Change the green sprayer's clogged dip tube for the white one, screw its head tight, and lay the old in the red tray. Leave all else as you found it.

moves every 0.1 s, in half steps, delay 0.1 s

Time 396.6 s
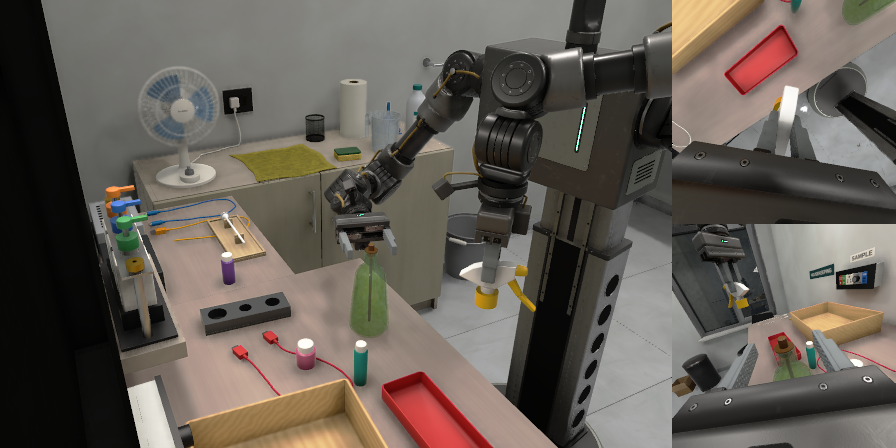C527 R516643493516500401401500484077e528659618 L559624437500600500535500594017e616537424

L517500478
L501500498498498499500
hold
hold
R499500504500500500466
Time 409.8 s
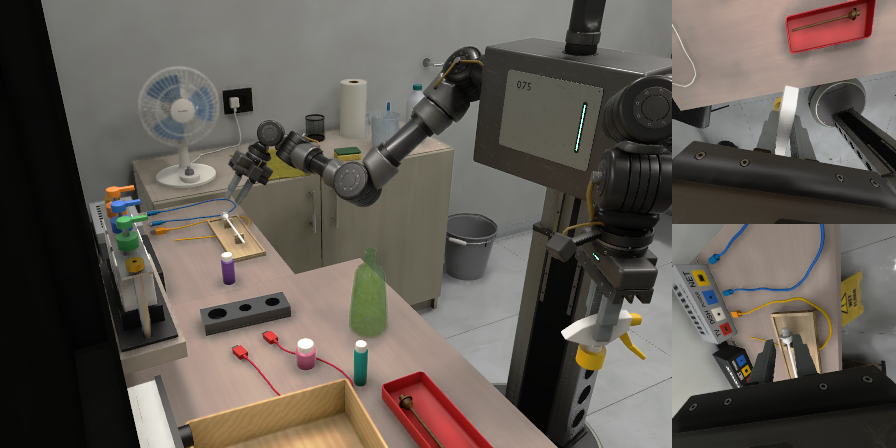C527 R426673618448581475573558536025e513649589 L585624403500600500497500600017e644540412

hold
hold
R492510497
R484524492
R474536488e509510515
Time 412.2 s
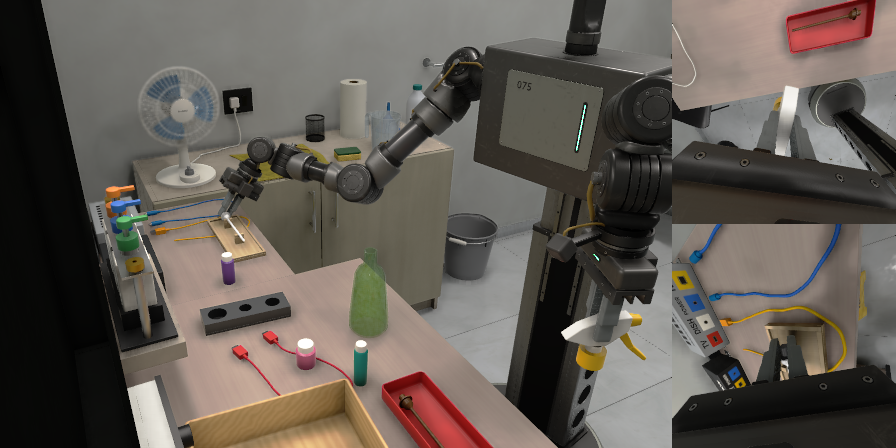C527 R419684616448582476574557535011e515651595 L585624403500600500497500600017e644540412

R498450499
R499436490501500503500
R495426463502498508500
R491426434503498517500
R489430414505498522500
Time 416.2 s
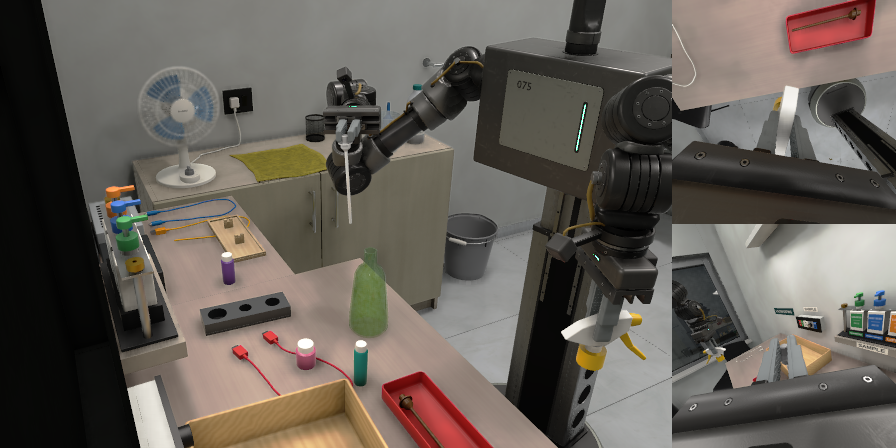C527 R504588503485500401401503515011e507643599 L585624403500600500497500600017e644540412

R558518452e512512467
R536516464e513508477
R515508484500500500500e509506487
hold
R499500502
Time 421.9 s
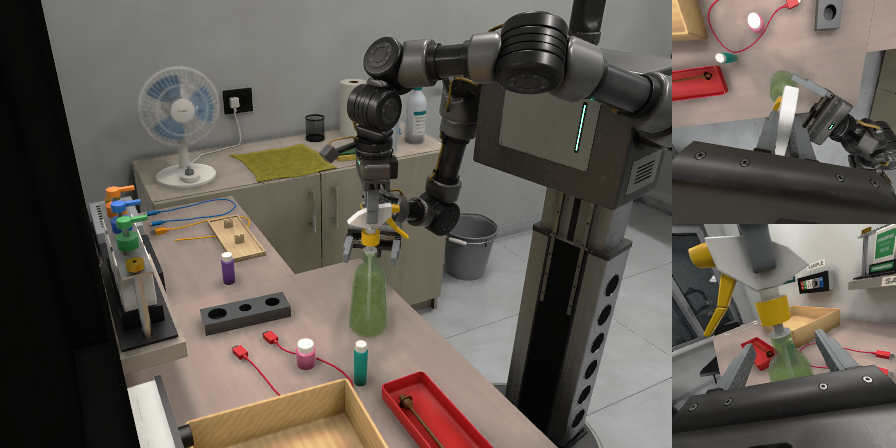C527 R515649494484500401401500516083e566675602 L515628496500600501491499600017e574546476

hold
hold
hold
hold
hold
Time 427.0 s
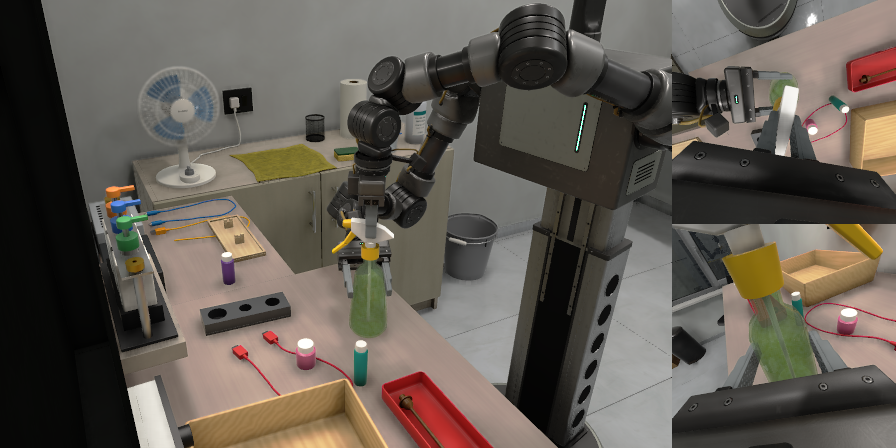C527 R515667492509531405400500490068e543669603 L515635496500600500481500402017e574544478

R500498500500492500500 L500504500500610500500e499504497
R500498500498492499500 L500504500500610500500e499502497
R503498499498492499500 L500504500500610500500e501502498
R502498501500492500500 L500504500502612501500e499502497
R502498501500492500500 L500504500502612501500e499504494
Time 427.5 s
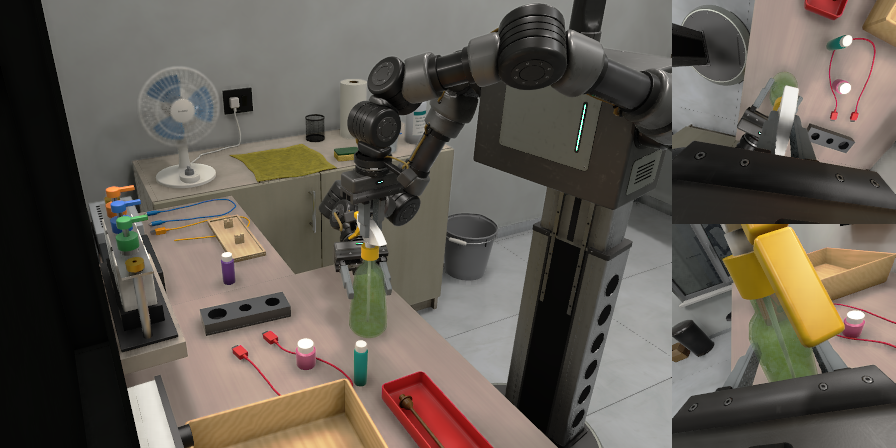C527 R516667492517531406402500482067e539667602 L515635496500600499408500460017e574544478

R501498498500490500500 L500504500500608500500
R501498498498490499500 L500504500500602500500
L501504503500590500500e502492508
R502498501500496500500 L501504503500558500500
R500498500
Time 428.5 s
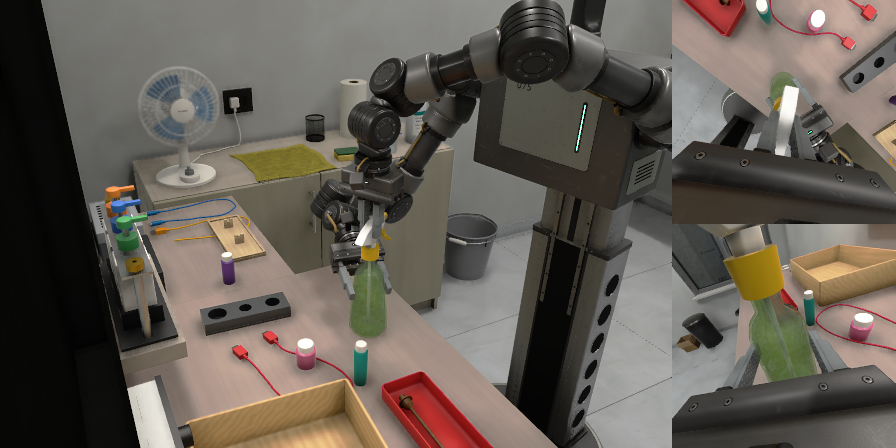C527 R516667492525531408403500474068e534665601 L515635496500600500418500558017e575542479

L500502500
hold
hold
L500496500500498500500
L500480500500492500500
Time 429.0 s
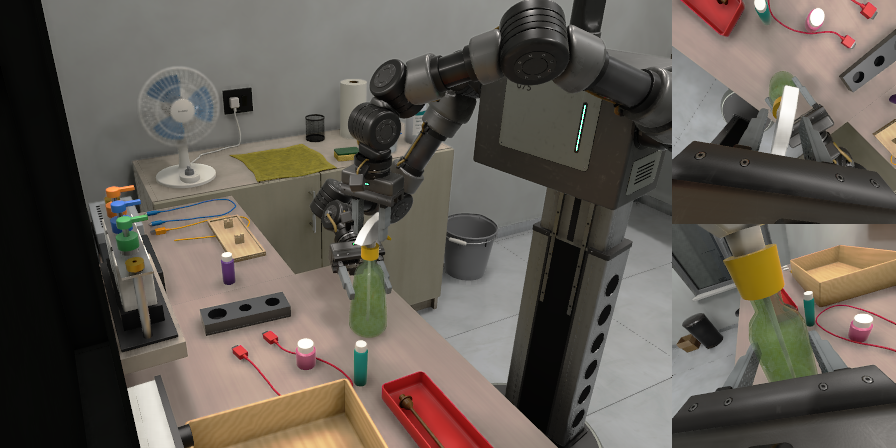C527 R516667492525531408403500474067e534665601 L515636496500600500418500558044e574542479

L500462500500484500500
R500500500500502500500 L501454498500472500500
R500500500500506500500 L502462501500458500500
R500500500500506500500 L500476500500432500500
R500500500500506500500 L502492501501408498500
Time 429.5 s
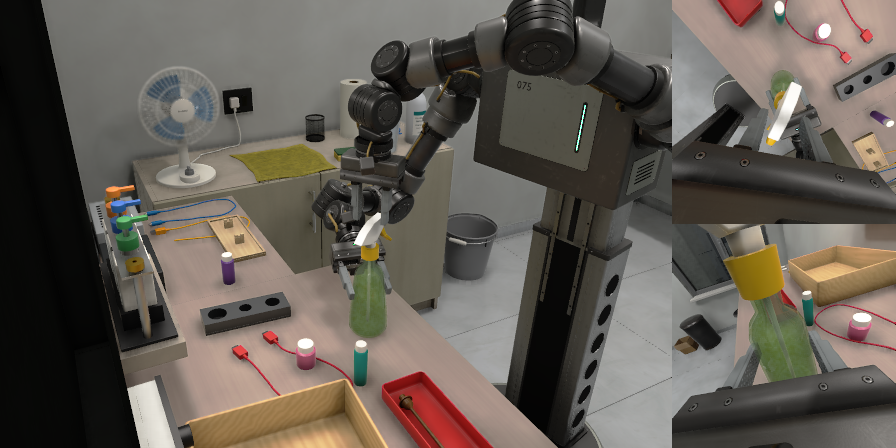C527 R516667492522531408403500477067e535665601 L515627496499600500406499535044e576539479

R500500500500506500500 L500500500501394498500
R500500500500506500500 L500502500500390500500
R500500500500506500500 L500500500500390500500
R501498498500506500500 L503500499500390500500
R501498498500506500500 L501498498500390500500e497508498
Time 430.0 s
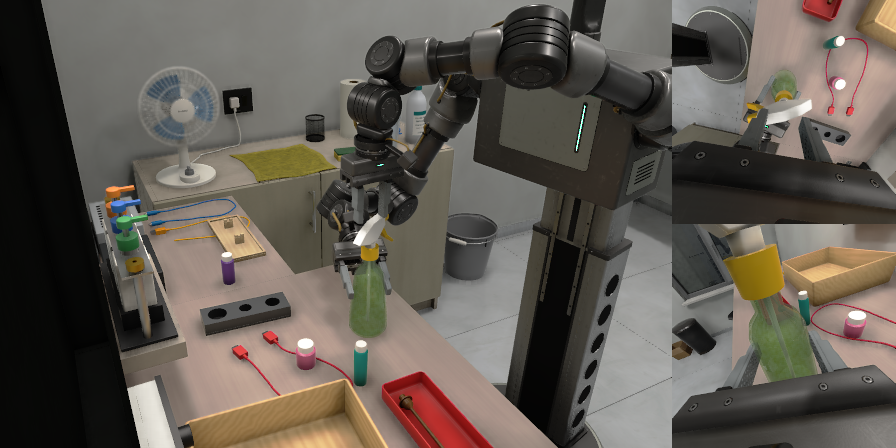C527 R516667492517531407402500482067e538667602 L515627496500600500418500443044e574544476

R500500500499506502500 L500500500500392500500e501498503
R500500500 L502500501500390500500e498498503
R500500500500506500500 L502500501500388500500e499500502
R500500500500506500500 L500498500500390500500e499500502
R500500500500506500500 L501500498500390500500e501496503
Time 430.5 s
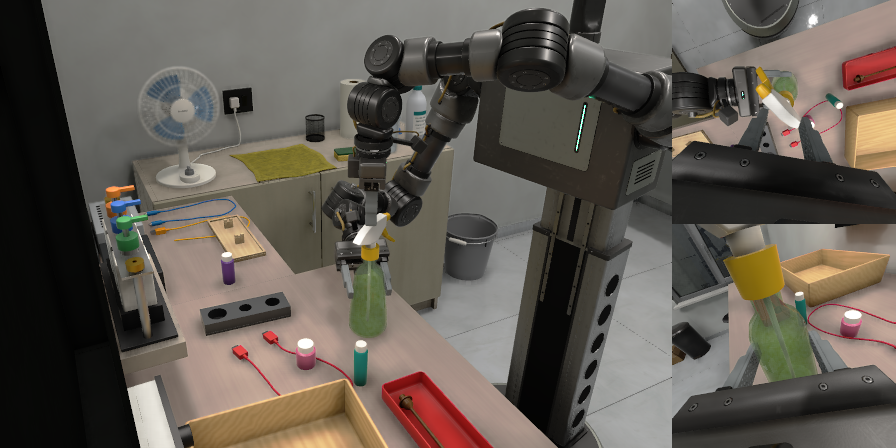C527 R515667492512531406401500487067e541668602 L515627496500600500503500400044e574545476

R498498499500506500500 L501498498500390500500e502496501
R498500499500506500500 L500500500500392500500e500500500
R500500500500506500500 L499498502500392500500e500502500
R500500500500506500500 L502500501500390500500e500500500
R500498500498506499500 L503500499500390500500e500500500
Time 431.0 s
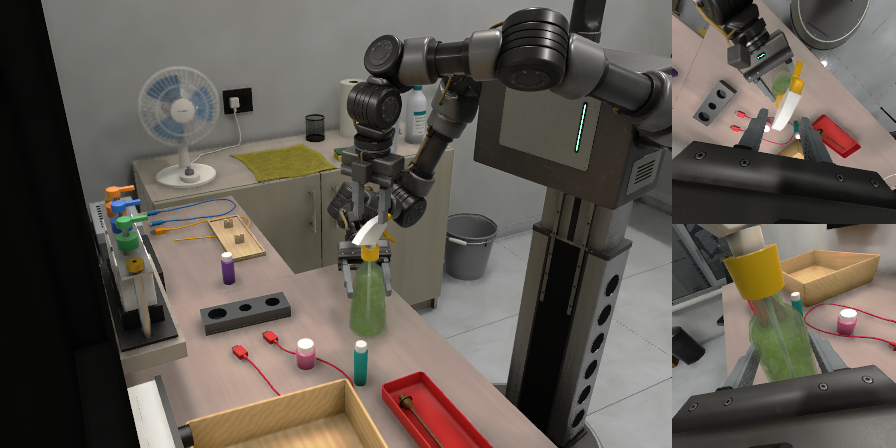C527 R515667492508531405400500492067e544669603 L515627496500600500585500447044e574545476

R500498500500506500500 L501500498500388500500e500500500
R500500500500506500500 L500498500500390500500e500500500
R500500500500506500500e518506495 L500500500500390500500e500500500
R500500500500506500500 L500500500500388500500e500502500
R500498500500506500500 L500500500500390500500e502500501
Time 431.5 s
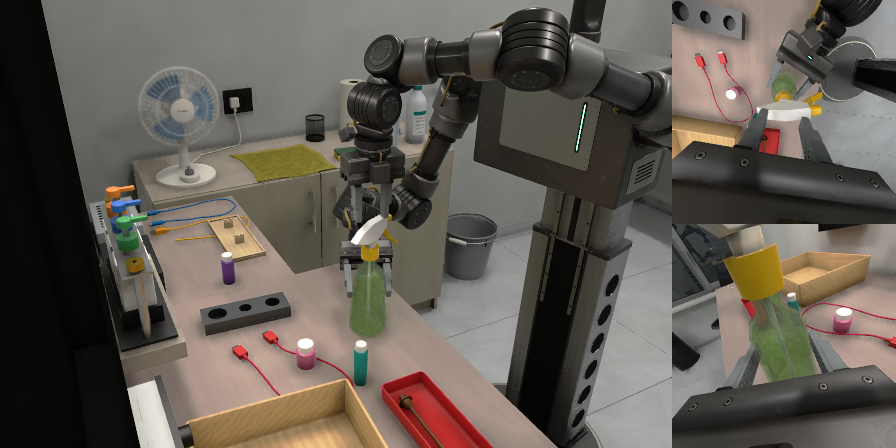C527 R515667492502531405400500497067e547670602 L515627496500600500590500543044e574545476

R500500500500506500500 L500498500500390500500e502498501
R500500500500506500500 L502498501500390500500e501500498
R500500500500504500500 L502500501500388500500e501498498
R500500500500504500500 L500500500502388501500
R500500500500506500500 L500500500502388501500e498506496
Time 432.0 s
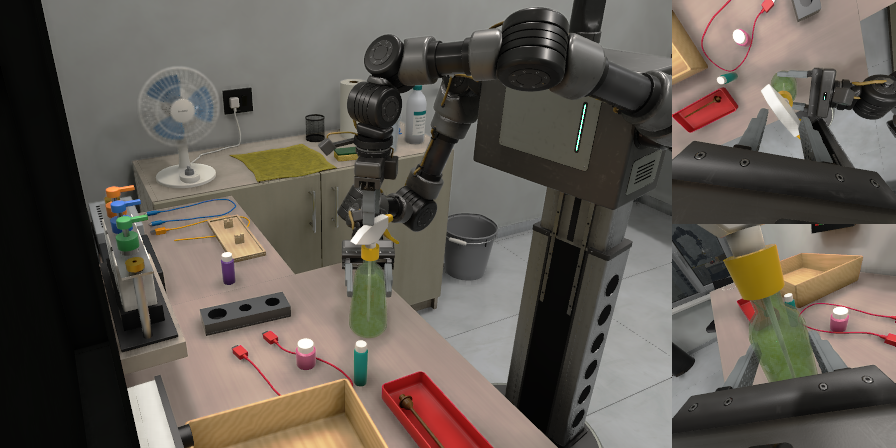C527 R515667492498531405400500502067e551672602 L515627496500600500513500599044e574545476

R500498500500506500500 L501504498500394500500
R500498500 L501522498500418500500e494518494
L500542500500446500500
L500544500500470500500
L500534500500484500500
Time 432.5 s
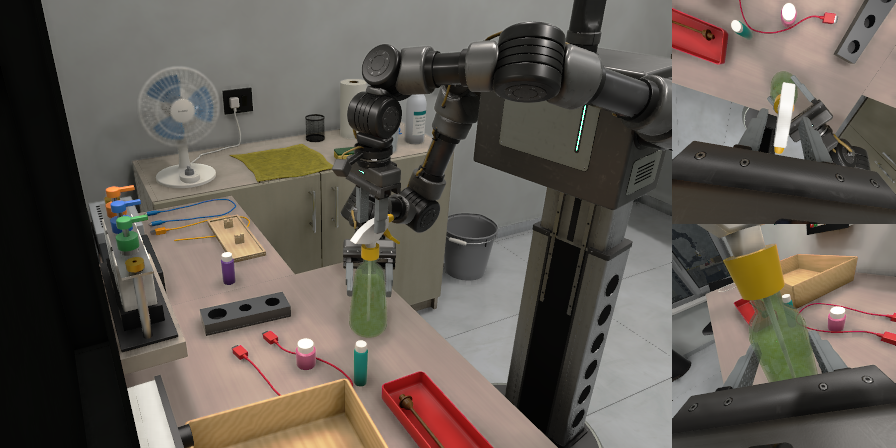C527 R515667492495531405400500505067e553672602 L515632496500600500444500583044e572549474

R500500500 L500518500
hold
hold
L502498501500500500469
hold
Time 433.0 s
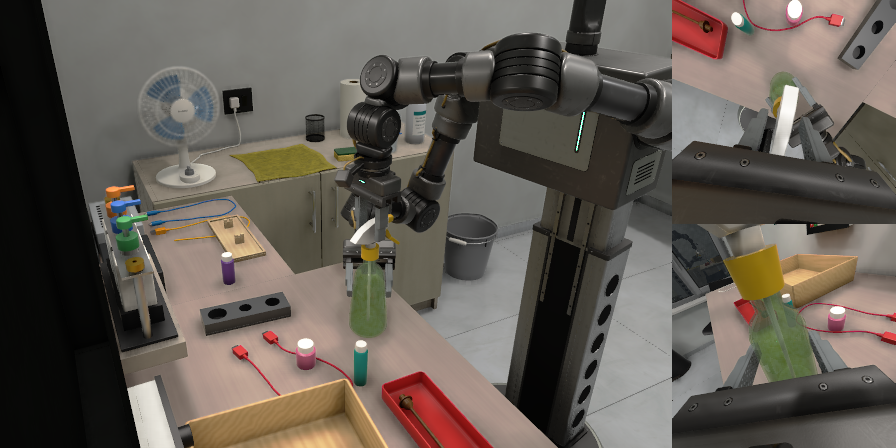C527 R515667492495531405400500505067e553672602 L515635496500600500440500580044e571553474

L500500500
hold
hold
hold
L500500500502504501500
L500500500502530501495
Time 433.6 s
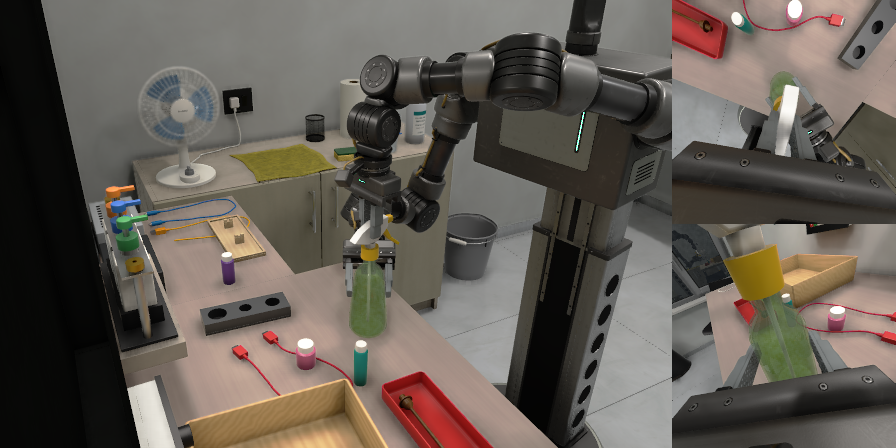C527 R515667492495531405400500505067e553672602 L515635496500600500440500580017e571553474

R503498499500496500500 L500500500500560500500
R503498499500492500500 L500500500500586500500
R502500501499490502500 L500500500500602500500e508472510
R503500499499490502500 L500500500500610500500
R503498499500492500500 L502500501500612500500
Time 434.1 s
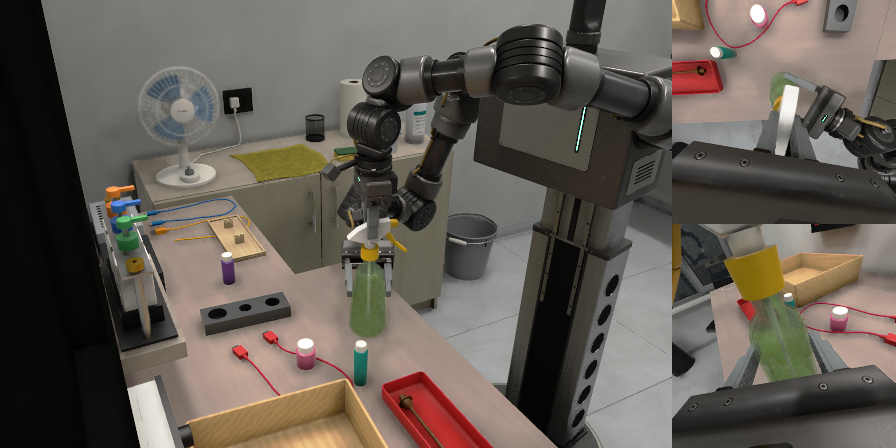C527 R515667492499531405400500501068e550672602 L515636496500600500493500600017e572549475

R503498499500492500500 L500500500500612500500
R501500498500492500500 L499500502500612500500
R501500498499490502500 L499500502500612500500e502494504
R502500501500490500500 L501500503500614500500e499504497
R502500501502490501500 L500500500502614501500e500504493
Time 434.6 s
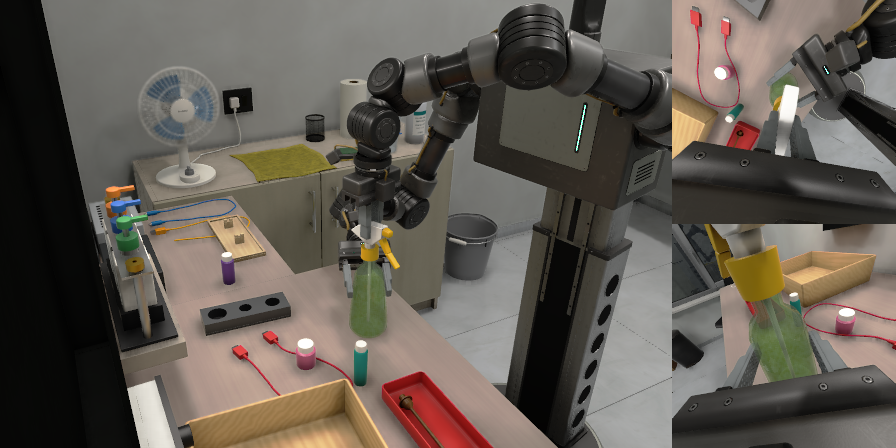C527 R515667492507530405400500493068e545670602 L515636496500600499580500559017e574544478

R501500498502492501500 L501500498502612501500e500502493
R501498498500492500500 L501500498500612500500e499500497
R503500499500492500500 L502500501500612500500e499500502
R502500501500492500500 L501500503500614500500e500500500
R500500500500492500500 L499500502500612500500e499504497
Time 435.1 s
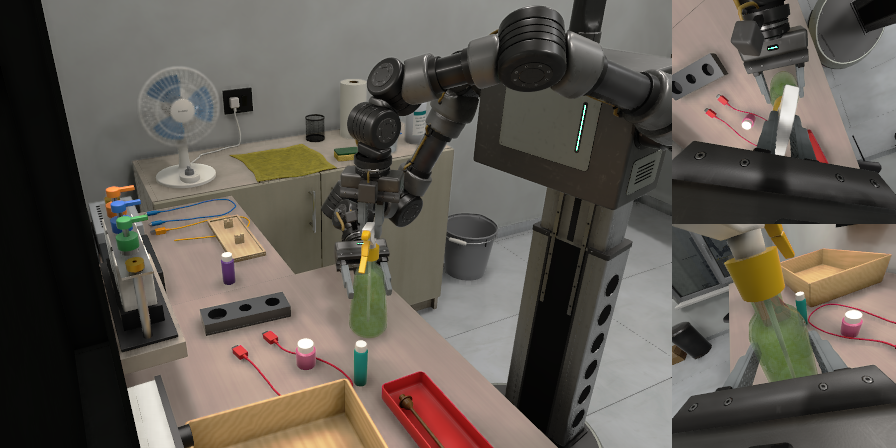C527 R516667492514531406401500485068e540668602 L515636496500600500593500463017e574545477

R500500500500490500500 L500500500500612500500
R501500498500490500500 L500502500501610498500e501502498
R503500499500492500500 L500500500501612498500e501504496
R502500501501492498500 L500500500501612498500e501500498
R502498501500490500500 L500500500502612501500e502496497
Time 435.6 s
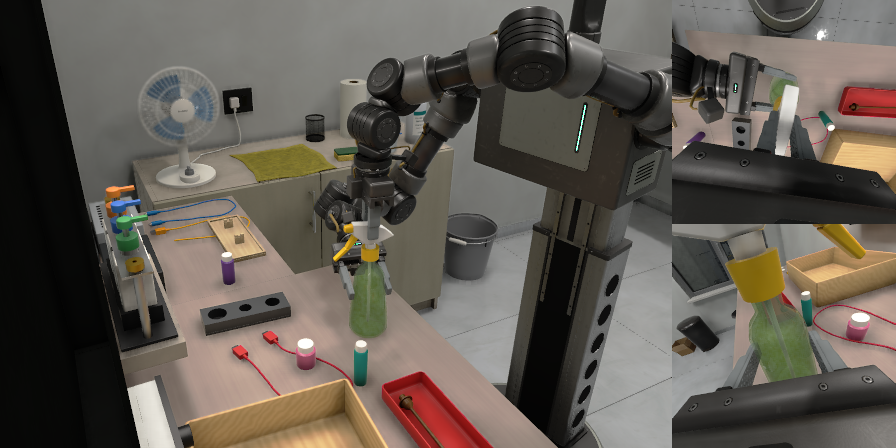C527 R516667492522531407403500477067e536666601 L515636496500600499518499402017e573545478

R500498500500492500500e477488502 L500500500502612501500e501500496
R501498498500492500500e474486507 L500500500500612500500e501502496
R501500498500492500500e474484507 L500500500500612500500e501500498
R502500501500490500500 L502502501500612500500e501500498
R502500501500490500500 L502500501500612500500e501498498
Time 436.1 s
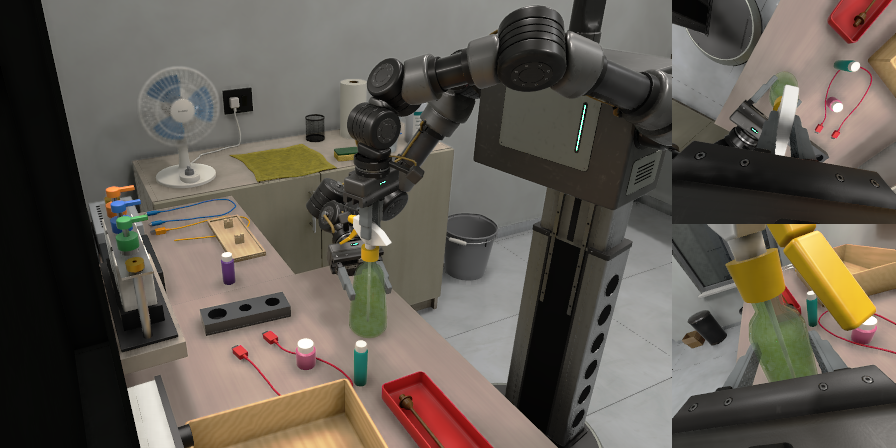C527 R516667492529531409405500469067e530663602 L515636496500600499427500432017e574545478

R503498499500492500500 L500500500500614500500e501500498
R503500499500492500500e479486503 L500500500501612498500e499504497
R503500499500492500500e475484505 L500500500501602498500
R500500500500492500500e478484505 L499500502502588501500
Re487490501 L502500501500568500500
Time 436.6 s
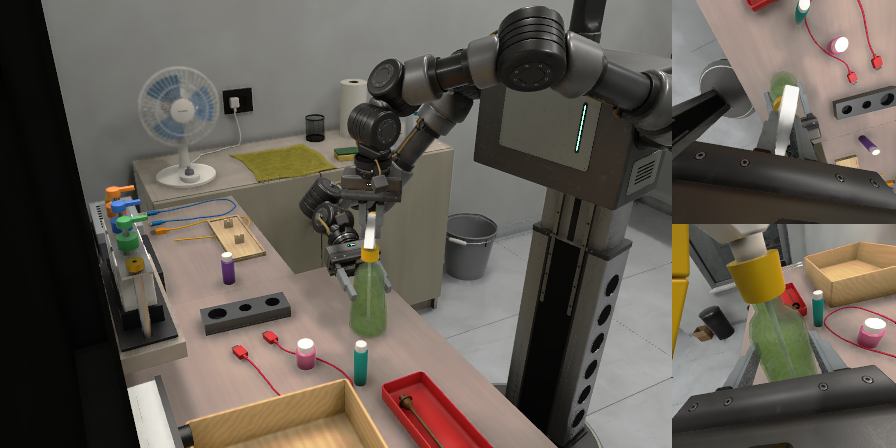C527 R516667492536531412408500462067e525659602 L515636496500600500403500523017e574544478

R502498501500496500500 L502500501500550500500
L502500501500528500500
L500500500500514500500
hold
hold
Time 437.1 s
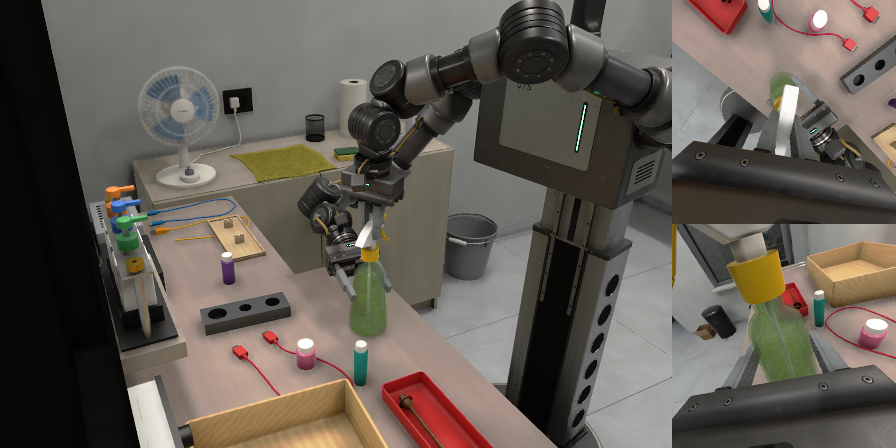C527 R516667492537531412408500461069e524658602 L515636496500600500417500555017e574542479

R503500499500496500508
hold
L502500501502504501528
hold
hold
L500500500500504500500
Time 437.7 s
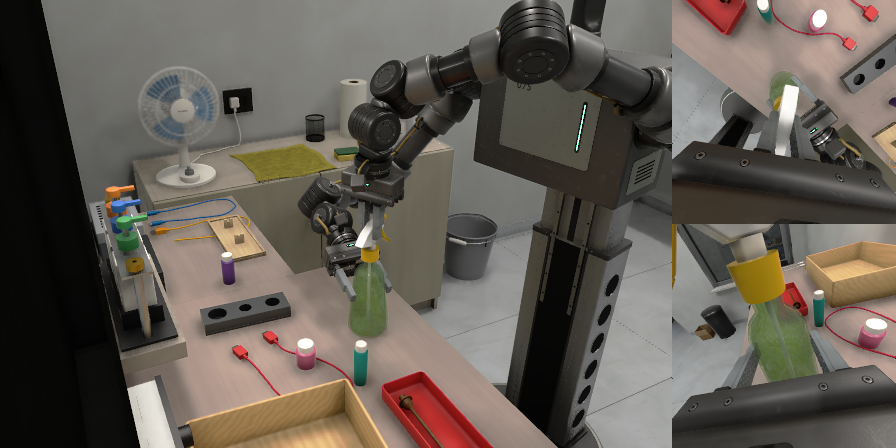C527 R516667492537531412408500461070e524658602 L515636496500600500417500556020e574542479

hold
hold
R500498500500500500530 L500492500
L500482500
L500464500e507486500
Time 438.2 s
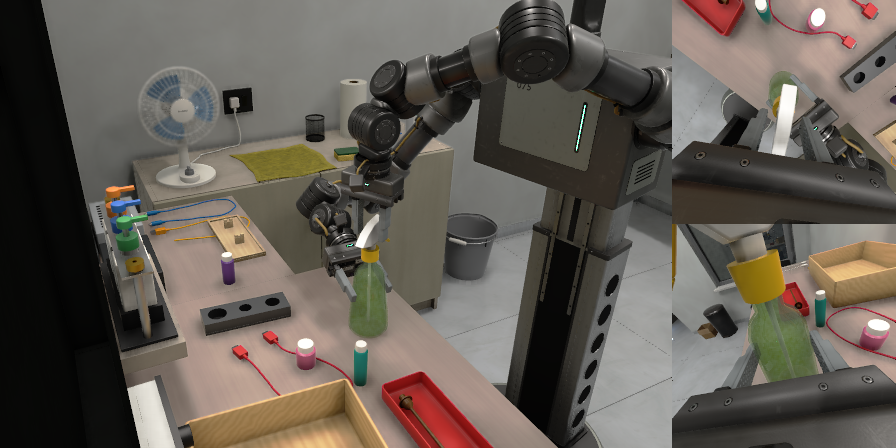C527 R516667492539531413409500459070e523658602 L515636496500600500418500558045e575542479

R502500501 L502444501e511480498
R497498508 L512432500500494500535e519468493
R491494521 L529430500500486500500
R483486541e479480546 L545442501500480500500
R473476563e473470566 L552458501500476500500
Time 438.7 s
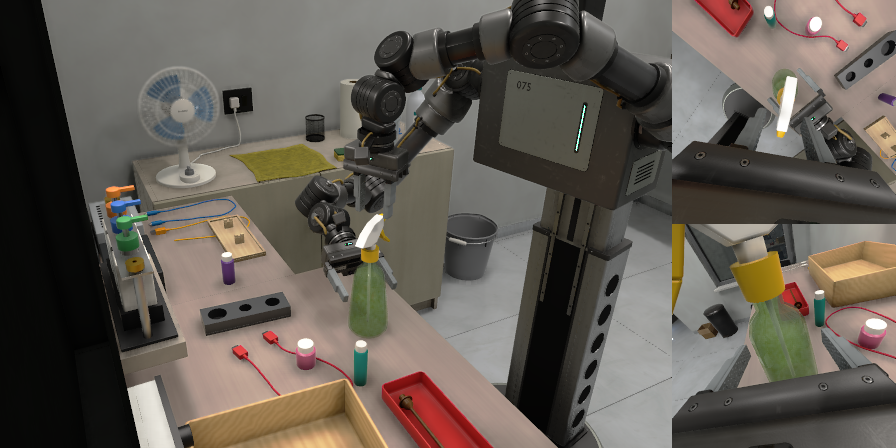C527 R515667494539531413409500459100e522657603 L517622496500600500416500554057e579535478

R466470578 L546472499501478498500
R465470580 L533484500501484498500
R467476572 L520492499500490500500
R476482551
R487488530
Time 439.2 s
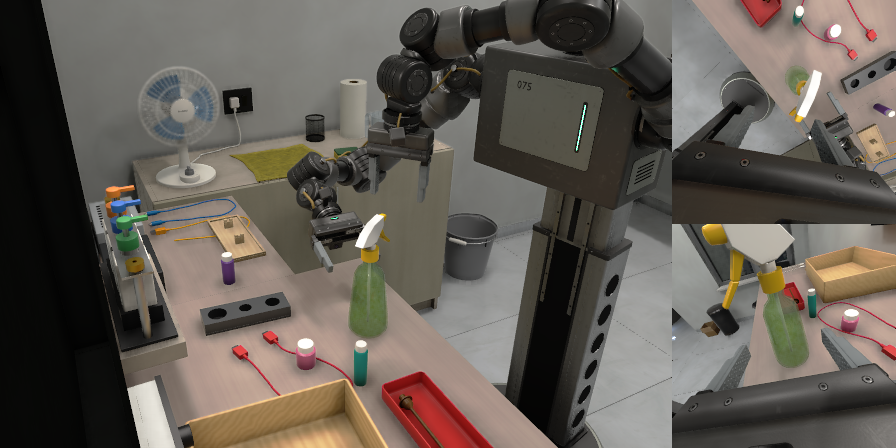C527 R508660512538531413409500460100e517650620 L527615496499600500408499540080e585528470

hold
hold
hold
L500498500
R500500500
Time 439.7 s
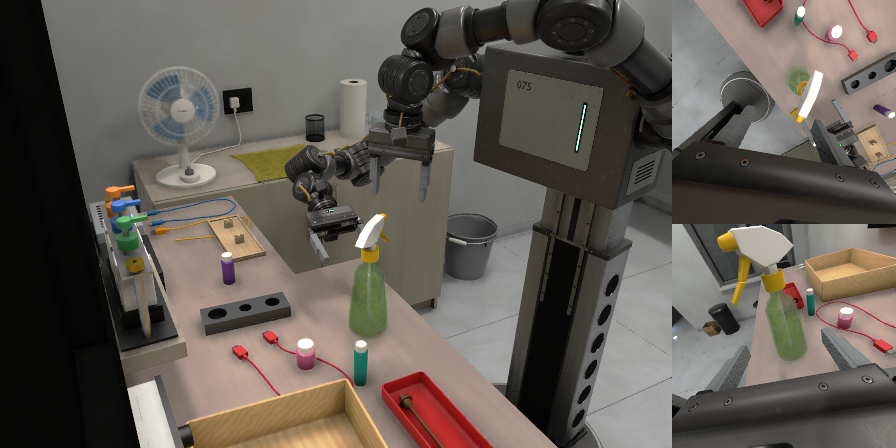C527 R506659516539531413409500459100e517648624 L528615496499600500408499539080e585528470

hold
hold
hold
hold
hold
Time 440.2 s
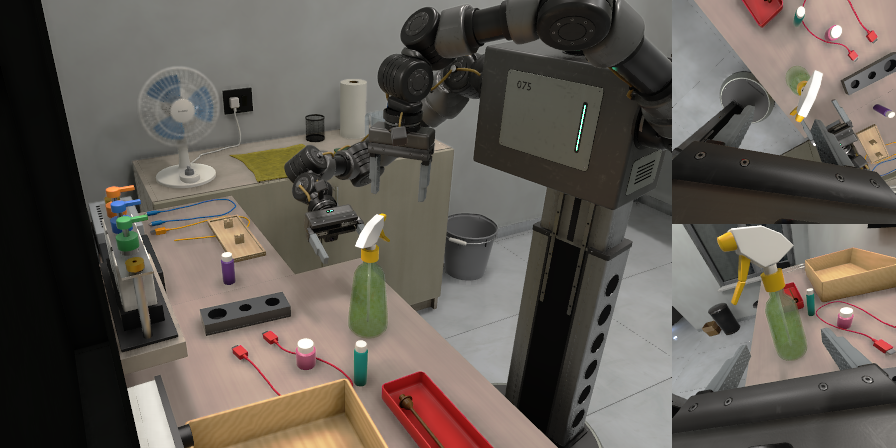C527 R506659516539531413409500459100e517648624 L527615496499600500408500539080e585528471

hold
hold
hold
hold
hold
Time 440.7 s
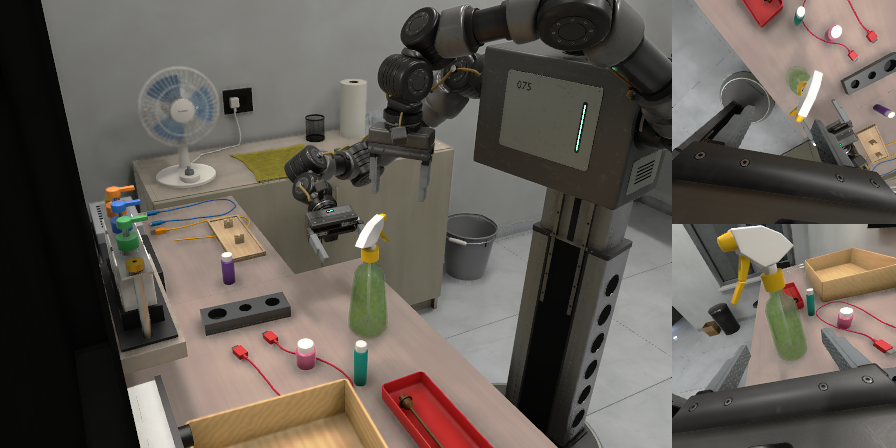C527 R506659516539531413409500459100e517648624 L527615496499600500408500539080e585528471

done
